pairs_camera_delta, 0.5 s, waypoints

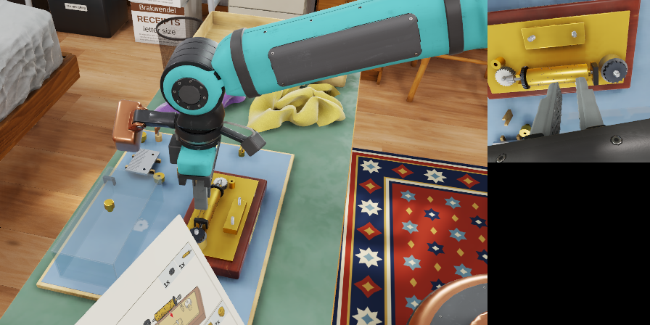R -67 55 815, -2 76 65, -10 64 -76, 18. Camera 662, 2 -76 -65

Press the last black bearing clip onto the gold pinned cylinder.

position x=-15 y=-64 z=+73 rotation rx=+0.8 ry=-20.4 rz=-17.1 grip=+9
